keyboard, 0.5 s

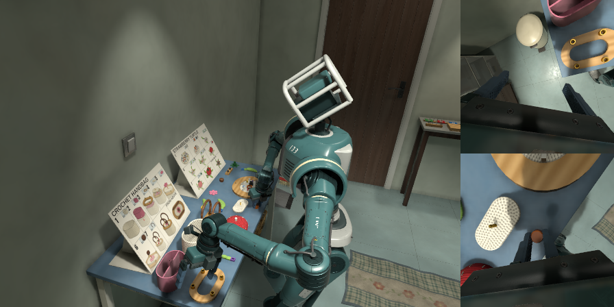R 153 982 1383, -12 96 26, 91 0 42, 22. L -97 814 742, -29 95 -10, 76 30 58, 110. Base. Camera 1003, 1 45 90, 100 -2 0

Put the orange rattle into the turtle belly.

R> a2 r37 w8 x22
